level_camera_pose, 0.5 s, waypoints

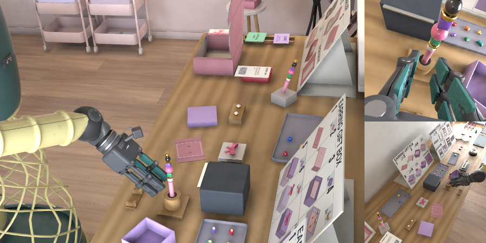R -138 866 1067, 68 71 -18, -25 -1 -97, 28. Camera 945, -5 54 84, 100 8 0
R465717517568571482475499403028

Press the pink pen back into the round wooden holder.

R469719516
